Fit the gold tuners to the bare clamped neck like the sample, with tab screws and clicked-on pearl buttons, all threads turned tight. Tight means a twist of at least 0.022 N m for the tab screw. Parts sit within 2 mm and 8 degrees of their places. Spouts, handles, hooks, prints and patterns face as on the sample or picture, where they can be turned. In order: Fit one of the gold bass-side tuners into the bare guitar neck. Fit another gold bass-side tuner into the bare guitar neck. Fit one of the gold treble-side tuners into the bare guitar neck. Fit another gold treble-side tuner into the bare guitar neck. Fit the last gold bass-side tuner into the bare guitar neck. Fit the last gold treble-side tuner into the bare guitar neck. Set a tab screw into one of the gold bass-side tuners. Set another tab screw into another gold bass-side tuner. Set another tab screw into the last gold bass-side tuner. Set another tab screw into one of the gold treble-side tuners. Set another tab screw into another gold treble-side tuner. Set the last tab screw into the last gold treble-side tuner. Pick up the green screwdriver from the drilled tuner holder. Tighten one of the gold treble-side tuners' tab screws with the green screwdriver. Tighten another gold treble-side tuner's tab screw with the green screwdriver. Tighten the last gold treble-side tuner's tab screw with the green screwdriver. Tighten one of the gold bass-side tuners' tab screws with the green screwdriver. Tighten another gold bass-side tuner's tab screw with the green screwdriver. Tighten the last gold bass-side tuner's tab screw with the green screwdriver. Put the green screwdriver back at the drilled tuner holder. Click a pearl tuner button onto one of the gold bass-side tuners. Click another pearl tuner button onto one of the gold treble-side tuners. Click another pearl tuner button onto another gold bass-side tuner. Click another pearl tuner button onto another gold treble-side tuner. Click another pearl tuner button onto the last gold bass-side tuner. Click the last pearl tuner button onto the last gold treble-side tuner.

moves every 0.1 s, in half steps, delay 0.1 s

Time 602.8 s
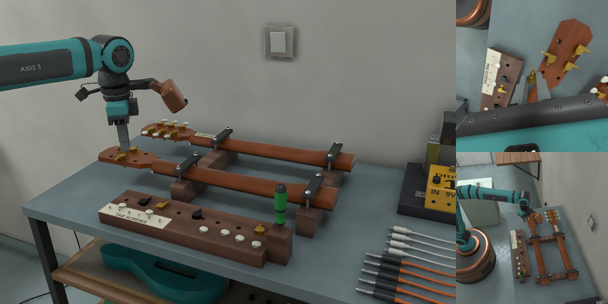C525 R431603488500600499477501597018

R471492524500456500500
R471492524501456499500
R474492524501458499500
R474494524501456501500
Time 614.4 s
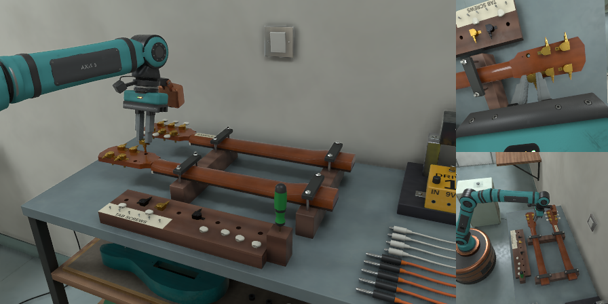C525 R440606504488596475410500544018

R499516499
R497522500
R497518500
R497516500
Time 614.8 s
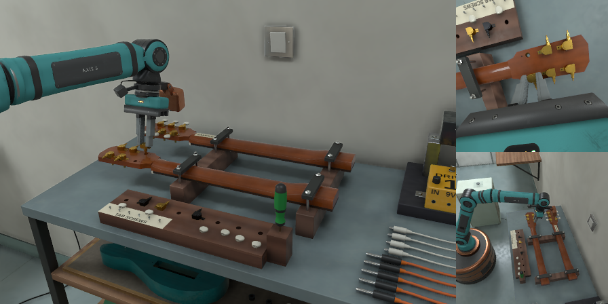C525 R440610504488596475410500544018

R499514499
R499516499
R497514500
R497510500
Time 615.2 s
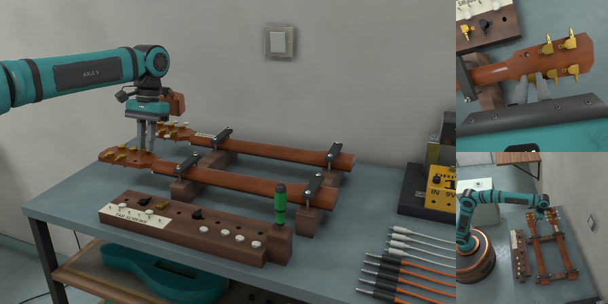C525 R441613504488596475410500544018

hold
hold
R497500497500500500510
R497500497500500500509
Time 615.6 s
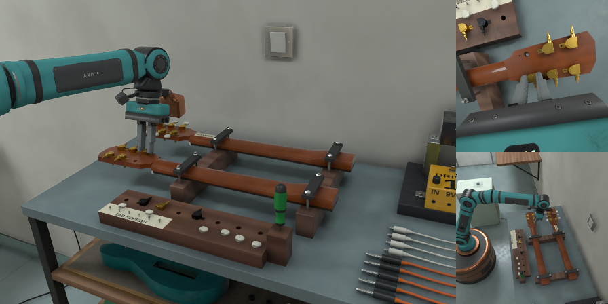C525 R440614504488596475410500544018

hold
hold
R497494500
R497478497
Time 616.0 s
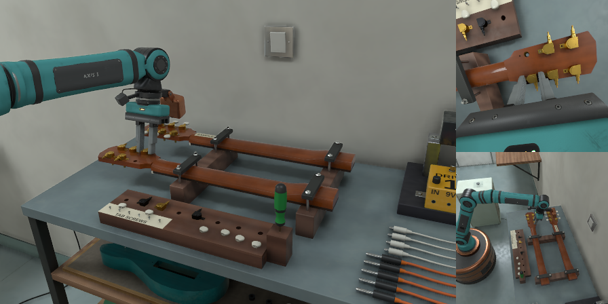C525 R440614504488596475410500544027

R500462489501500499500
R510458461507500496500
R520466433510500493500
R526482410513500493500
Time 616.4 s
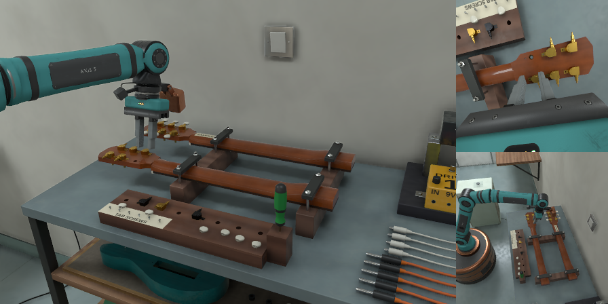C525 R442608498490597478410500544027

R528498403513498493500
R529508402513498493500
R528514403513498493500
R529516405514500492500
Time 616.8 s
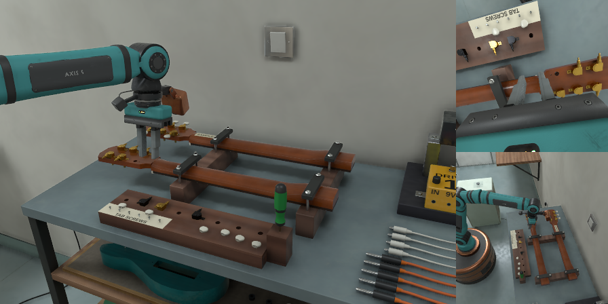C525 R448609481493599487410500543027

R529520405514500492500
R529522405513500491500
R526528410512500492500
R521534426510498493500
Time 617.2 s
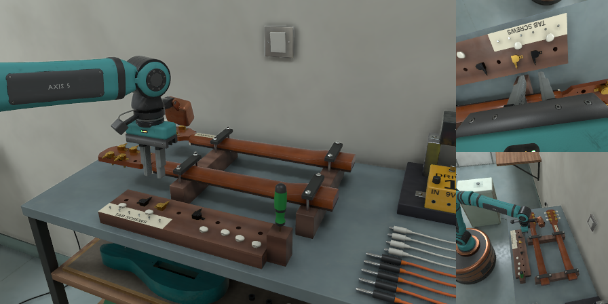C525 R454614464498600496410500543027

R515538443507498496500
R508534465506500497500
R503526483
R500514494501500499500
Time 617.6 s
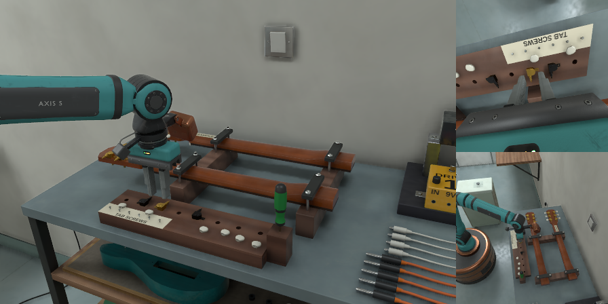C525 R457621456500600500410500543027

hold
hold
hold
R496508498
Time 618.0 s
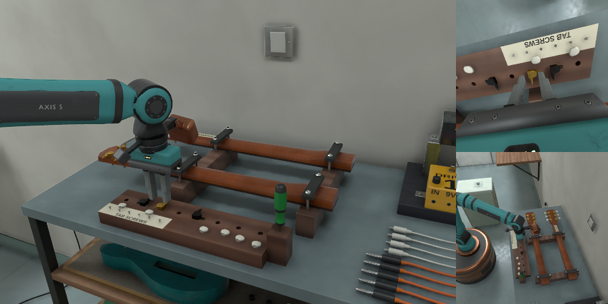C525 R457622456500600500409500542027

R496518498
R497524497
R499520499
R499514499
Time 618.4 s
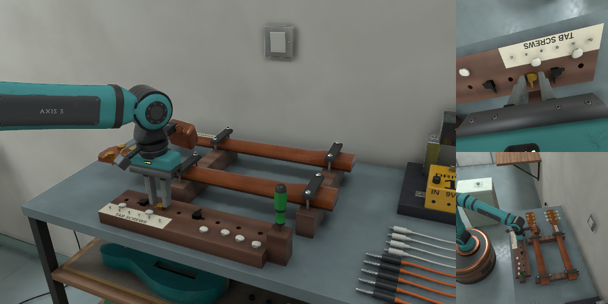C525 R457626455500600500409500542027

R497508500
hold
hold
R497498500500500500474
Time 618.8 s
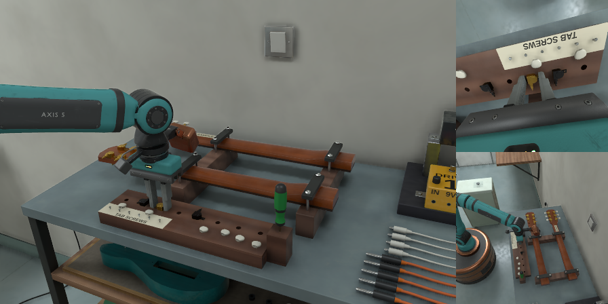C525 R457627456500600500409500542027

hold
hold
hold
hold
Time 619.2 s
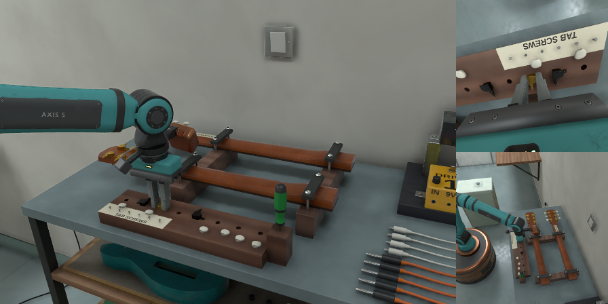C525 R457627456500600500409500542017

hold
R497486497
R497472497
R499456499500504500500
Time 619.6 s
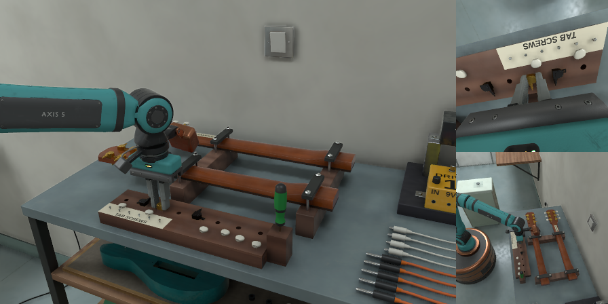C525 R457625455500600500409500542018

R497448500500510500500
R494450505500522500500
R491460511500534500500
R490468515499542499500
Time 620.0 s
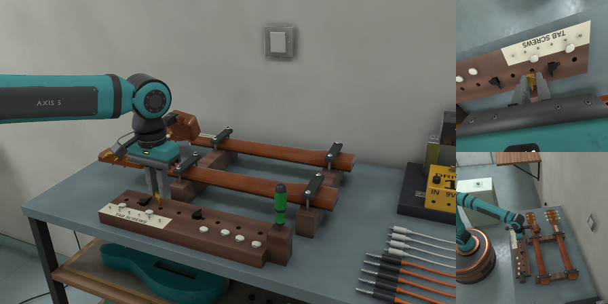C525 R456617456500600500415500553018

R490476515499544499500
R488478517500544500500
R488480517501544499500
R487482518500544500500
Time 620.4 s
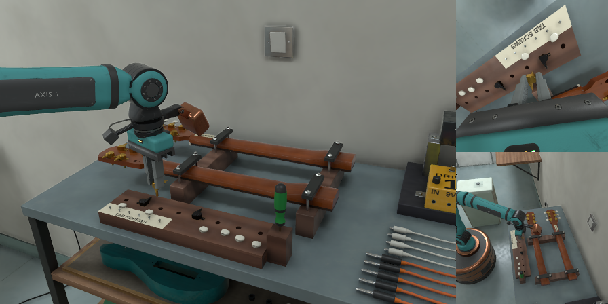C525 R454613460500600500434500575018

R487484518500544500500
R487486518500542500500
R487486518500542500500
R487486518500544500500
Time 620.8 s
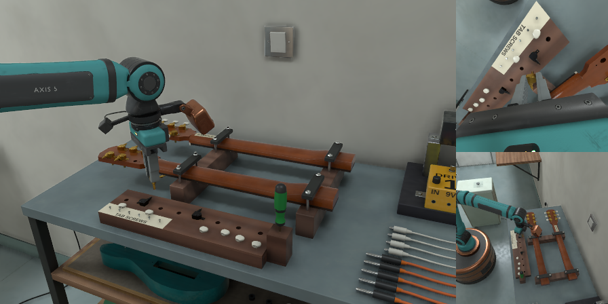C525 R452611463500600500457500590018

R487486518500544500500
R487486518500544500500
R487486518500544500500
R488488519500544500500
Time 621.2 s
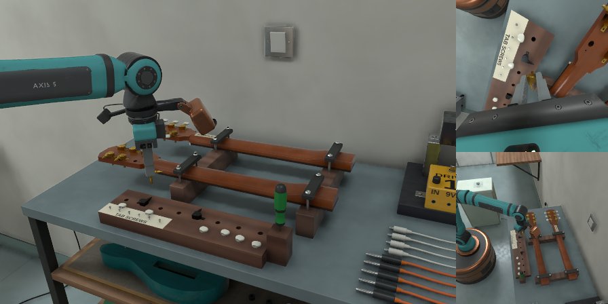C525 R450609467500600500485500599018

R488488519500544500500
R487488518500544500500
R487488518500544500500
R487488518499544499500
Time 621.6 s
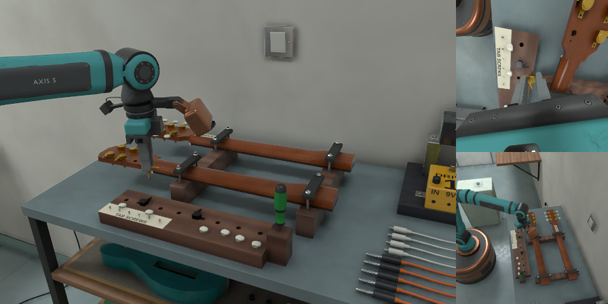C525 R448607470500600500514500599018

R487490518499542499500
R487490518500542500500
R487490518500544500500
R487490518500544500500
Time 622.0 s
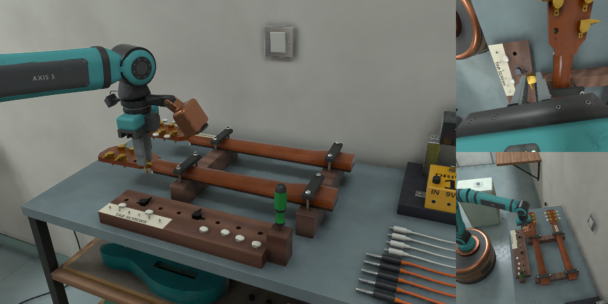C525 R446606474500600499541501591018

R485490519500544500500
R485490519500544500500
R488490519500544500500
R488490519500544500500
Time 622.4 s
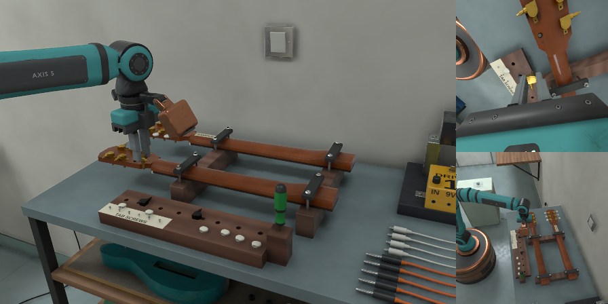C525 R444605477500600499565501576018

R487490518500544500500
R485492519500544500500
R485492519500542500500
R488492519500542500500
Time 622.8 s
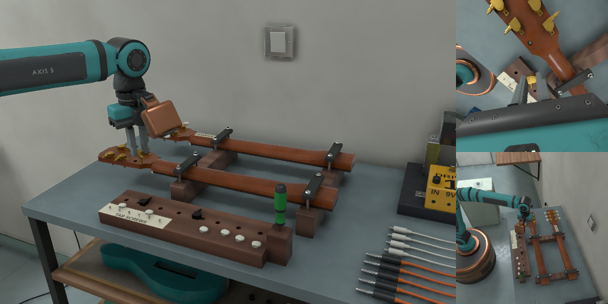C525 R442604481500600499584501555018

R487492518500544500500
R487492518500544500500
R487492518500544500500
R487492518500544500500
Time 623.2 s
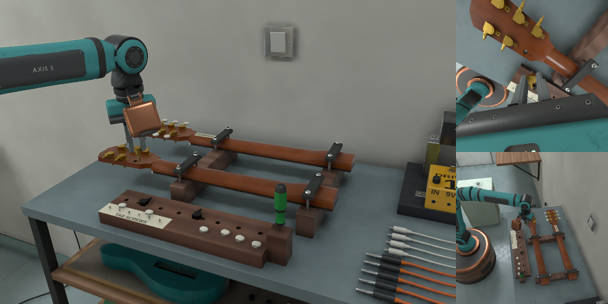C525 R440603485500600499596501529018

R487494518500544500500
R487494518500544500500
R488496519500544500500
R486496521501544501500
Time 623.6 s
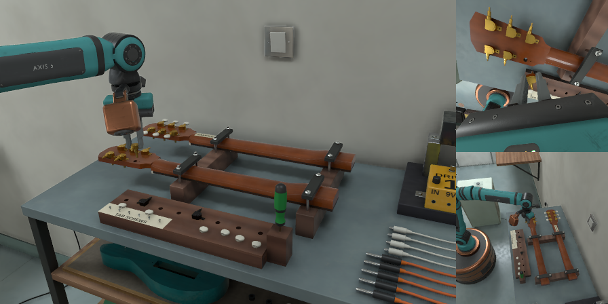C525 R438602488500600499600500500018

R485498519501542501500
R487502518501542499500
R487506518500542500500
R490510515500538500500
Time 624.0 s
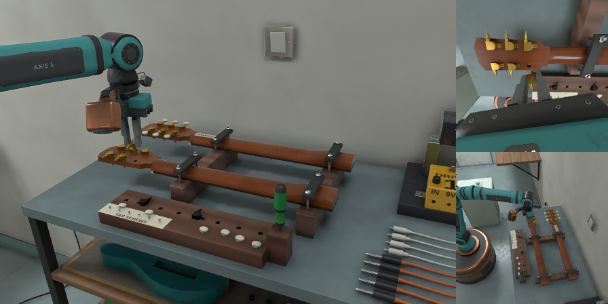C525 R436603492500600500596500473018

R491512511500532500500
R494514505500522500500
R496514501500514500500
R497510500
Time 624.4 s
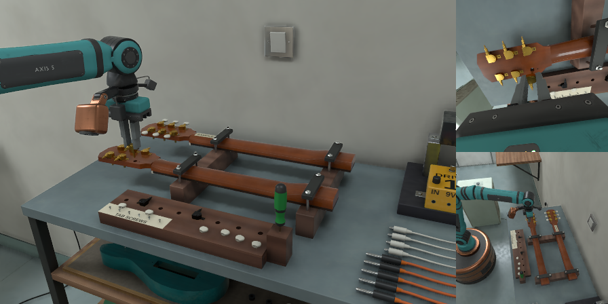C525 R435606494499600500590501457018

hold
hold
hold
R499506499
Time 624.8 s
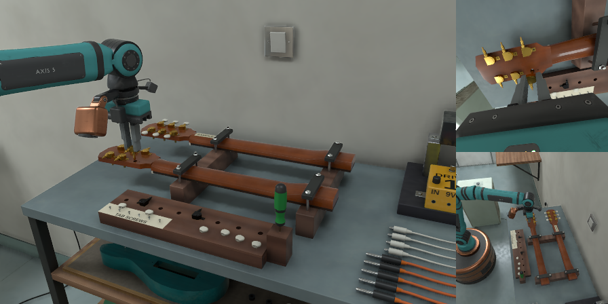C525 R435607494499600500590501456018

R499516499
R499522499
R496520498
R496516498
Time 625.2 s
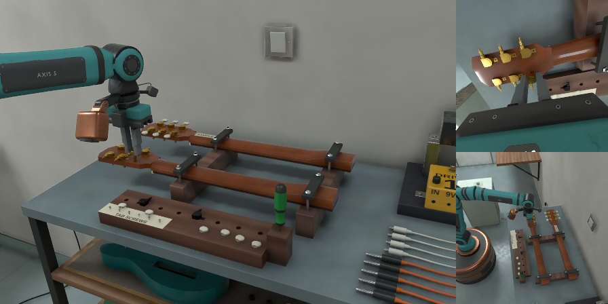C525 R435610494499600500590501457018

R497514500
R499514499
R499516499
R497512497
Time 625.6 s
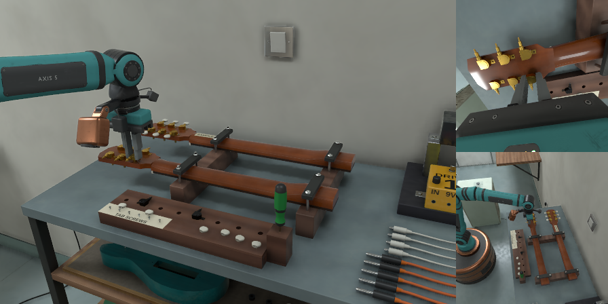C525 R435614494499600500590501457018

hold
hold
R497500500500500500510
R499500499500500500509
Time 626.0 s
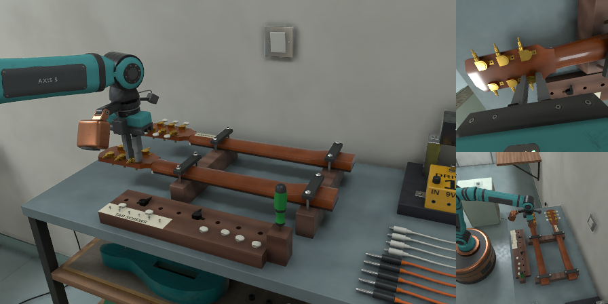C525 R435614494500600500590501457027

hold
hold
R496494498
R496480498500496500500
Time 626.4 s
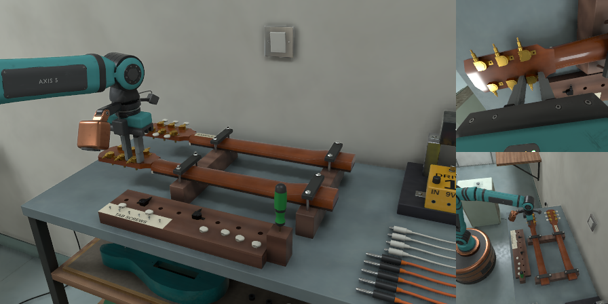C525 R435615493499600500590501457026

R495466494497490500500
R495462483496478501500
R493470471493466501500
R491482464491458503500
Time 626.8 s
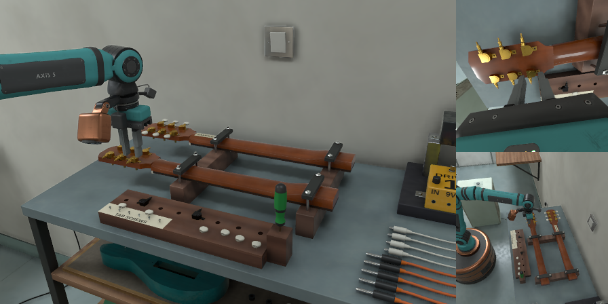C525 R435609491499600498595500468026

R489490461491456503500
R490498460490456501500
R490500460490458501487
R490504460492458500500
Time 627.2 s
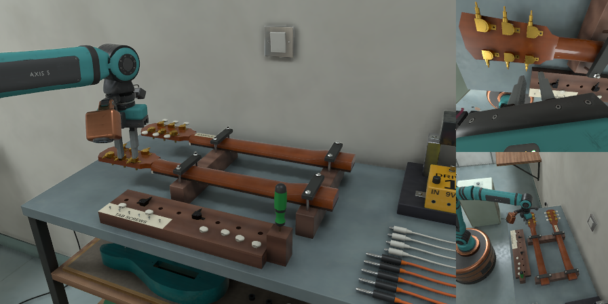C525 R433609484499600492600500496015

R490506460490456498500
R490506460490456498500
R489506461490456498500
R489508461492458497500
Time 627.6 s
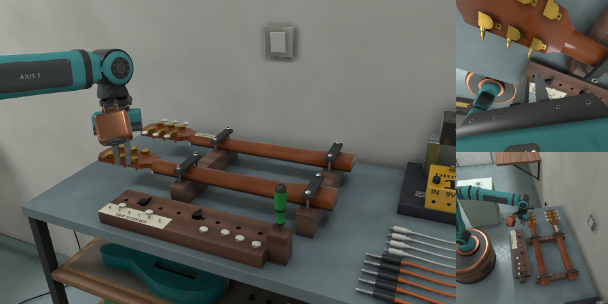C525 R432610477503599486597501524013

R490508460490456495500
R490510460490456495500
R490510460490456495500
R490512463493458495500
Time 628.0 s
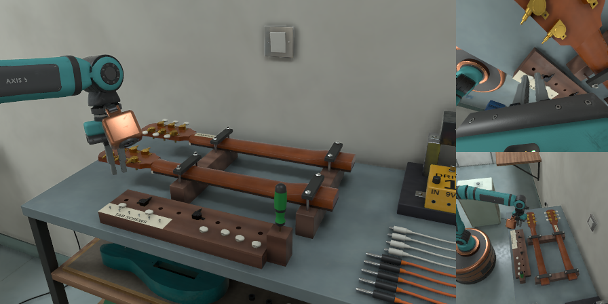C525 R431613470510598482586501550013

R489512461495458494500
R490516463493456493500
R490518463493456493500
R490520463493456493500
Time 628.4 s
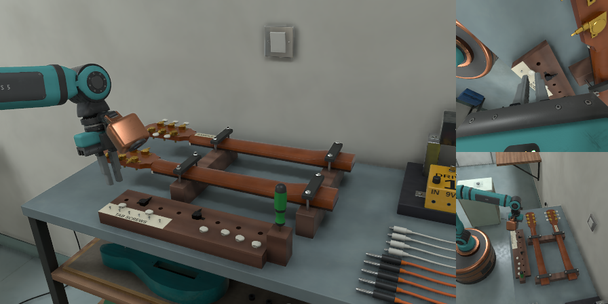C525 R429616463519597482569501572013

R490524463495458491500
R493528469496462493500
R494528476497468494500
R496526487499478496500
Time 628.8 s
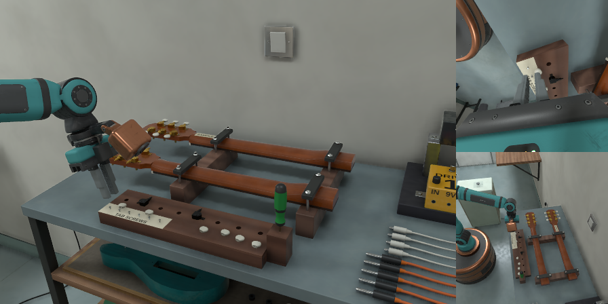C525 R428621457527595484549501587013

R496522493499488496500
R497514497
R499504499
hold
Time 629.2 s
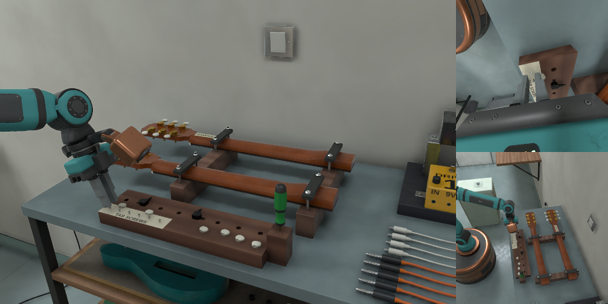C525 R428624456529594485544500590013

hold
R499502499
R499508499
R499510499
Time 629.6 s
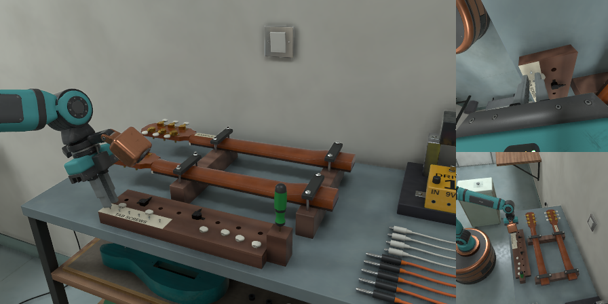C525 R428625456529594485544500590013

R499506499
hold
hold
R497498500500498500487
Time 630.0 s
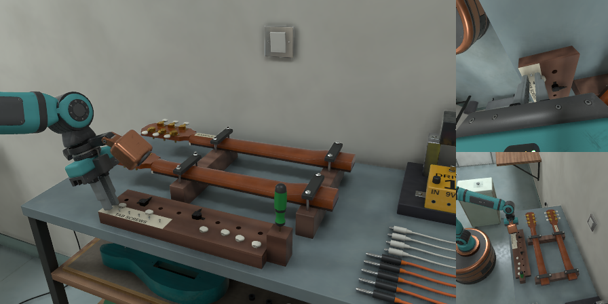C525 R428626456529594485544500590013

hold
hold
hold
hold
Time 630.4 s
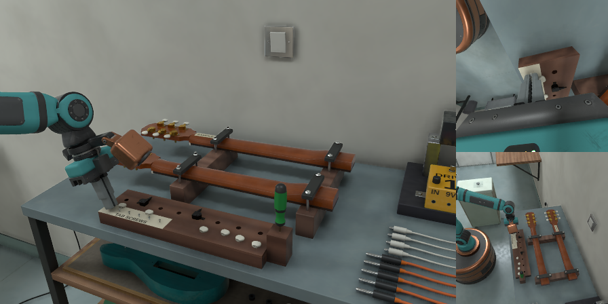C525 R428626456529594485543500590004

hold
R499490499
R497482500
R497466508
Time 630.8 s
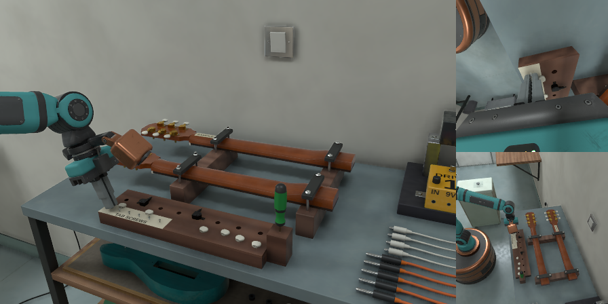C525 R428625457529594485543500590004

R498454521
R500446547
R499446569503500500500
R498452586
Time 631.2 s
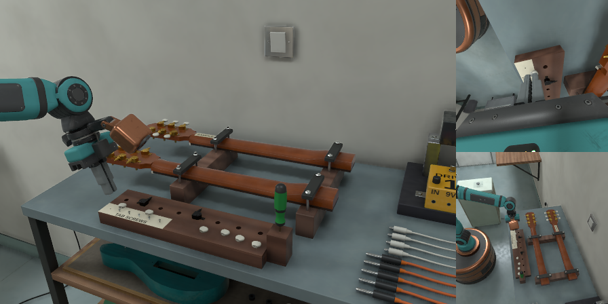C525 R428616464529595486544500590004

R498460595
R498466598501500499500
R496468599
R498470598503500497500
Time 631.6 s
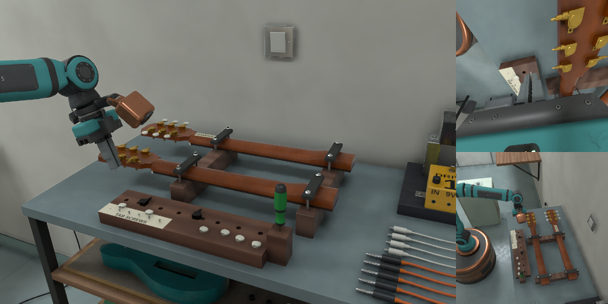C525 R427610482530594486544499590004

R498470598
R496476599
R496482599503500500500
R497496588
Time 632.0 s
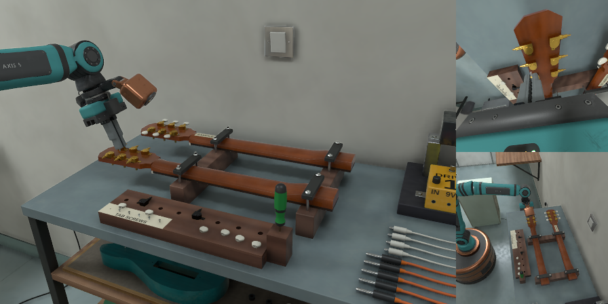C525 R427606501531594487544498590004

R497508568
R498518542
R499522520
R498520504501500499500
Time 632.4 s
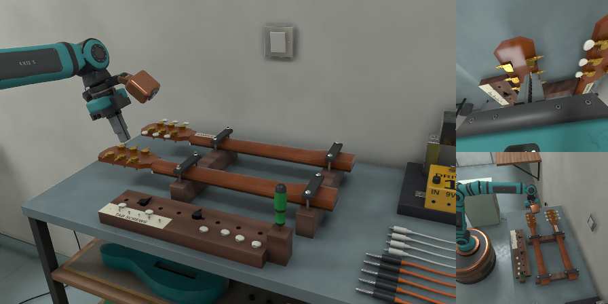C525 R427608511530595488544497590004

R499516499
hold
hold
hold
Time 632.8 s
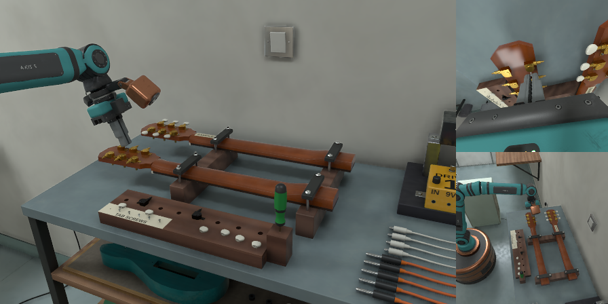C525 R427611511531594488544497590004

hold
R499500499
R499504499
R499508499
